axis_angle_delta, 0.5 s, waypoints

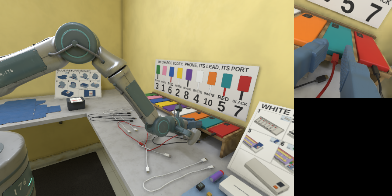R 894 68 122, 93 33 -19, 35 -94 7, 26. Base. Camera 516 -496 426, 20 94 -28, 98 -20 4

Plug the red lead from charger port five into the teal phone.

position: -1.1 -0.5 0.7; rotation: 0.48 -0.86 0.19 9.7; gripper: 2.6
base: 0.0 0.0 0.0
